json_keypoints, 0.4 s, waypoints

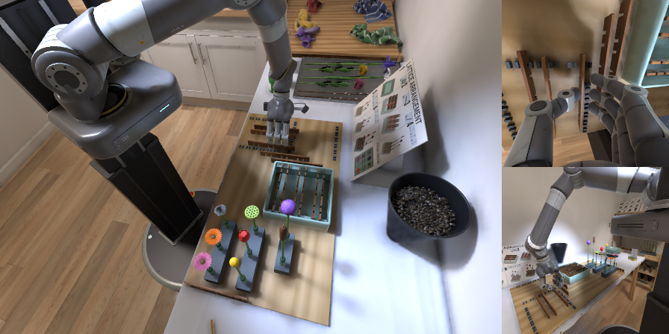R 295 431 72, 10 -24 -97, 37 -89 26, 13, tips 0 -19 176, 30 17 178, 0 17 178, -30 17 178. Base. Camera 682 -148 835, -42 42 -80, 79 60 -10
{"arm": {"points": [282.7, 459.8, 187.3, 288.6, 445.5, 67.2, 300.8, 416.2, 75.8], "thumb": [0.0, -19.3, 176.0], "index": [30.3, 16.5, 178.3], "middle": [0.0, 16.9, 178.3], "ring": [-30.3, 17.1, 178.3]}, "base": [0.0, 0.0, 0.000]}

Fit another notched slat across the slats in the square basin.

{"arm": {"points": [279.6, 461.0, 160.9, 285.7, 446.8, 40.8, 297.8, 418.0, 49.2], "thumb": [0.0, -18.9, 175.9], "index": [30.3, 17.1, 178.3], "middle": [0.0, 17.1, 178.2], "ring": [-30.3, 16.8, 178.1]}, "base": [0.1, 0.0, 0.000]}
